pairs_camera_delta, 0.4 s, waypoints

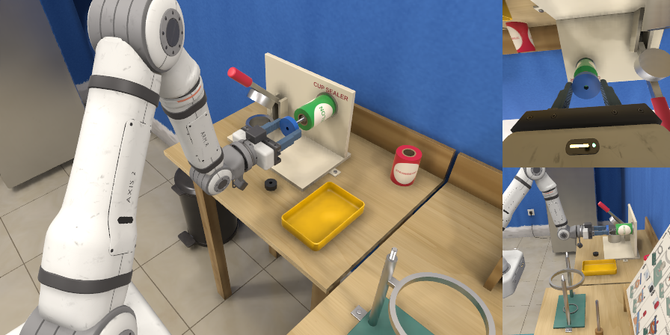R 83 -90 916, 75 -46 48, -66 -47 58, 53. Base. Camera 697, -6 -74 -67

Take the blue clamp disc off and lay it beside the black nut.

position x=-37 y=+27 z=-1 rotation rx=-9.2 ry=-18.2 rz=+11.0 grip=-10
